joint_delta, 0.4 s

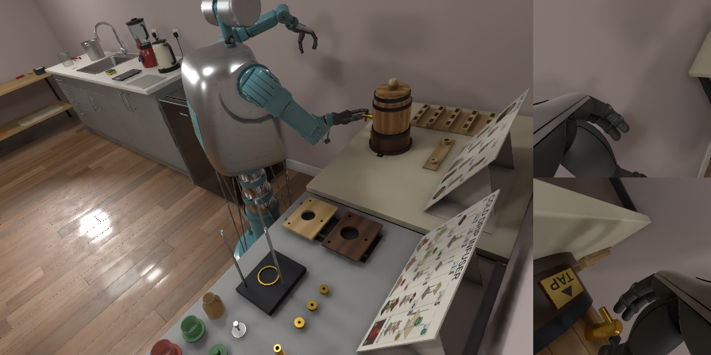R joints 42 -5 -84 55 -58 -91 5, 539 -74 881, 51 -82 24, 86 49 -15, 44, tips 15 17 124, 24 76 126, 6 76 126. L joints 88 68 -70 95 70 -70 30, 559 403 1080, 0 1 -100, -100 -3 0, 56, tips 15 -11 125, 24 -82 126, 6 -82 126. Torso joints 326. Base. Camera -216 -1110 1575, 20 78 -60, 90 -39 -21

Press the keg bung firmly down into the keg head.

R484462492516485459463501t500500500i500500500m500500500 L500500500500500500500501t500500500i500500500m500500500 B500500500
